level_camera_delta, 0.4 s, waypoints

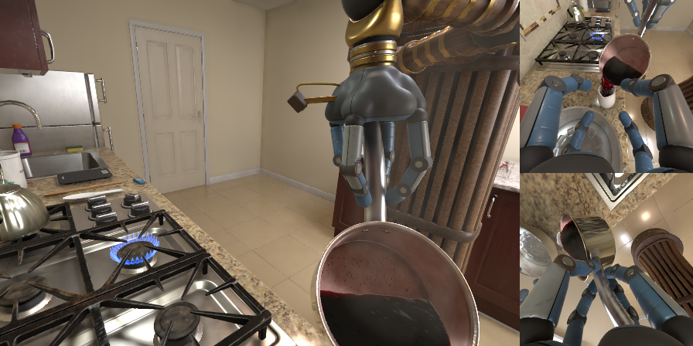R 178 140 367, 11 99 -12, 71 1 70, 17, tips 0 -28 178, 8 0 177, -3 9 178, -26 0 178. L 267 185 80, -59 50 63, 28 -62 74, 79, tips 0 50 179, 49 0 179, 0 -49 179, -50 0 179. Camera 1353, 1 30 95, 100 -3 0

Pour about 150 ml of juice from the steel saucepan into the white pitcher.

R500492495501500500485t503517491i460504462m498459462r526490486 L501499500500500500501t500500500i500500500m500500500r500500500
